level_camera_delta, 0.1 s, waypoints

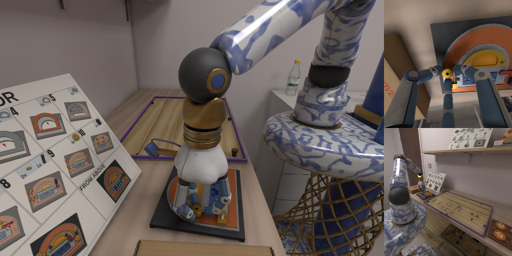R 16 303 284, -1 100 1, 70 0 71, 24, tips 0 -21 147, 19 9 146, -15 10 146. Base. Camera 348, 0 42 91, 100 -1 0

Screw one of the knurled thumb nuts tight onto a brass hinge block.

R500501500500500500501t500501500i499500500m499501500 B500499500
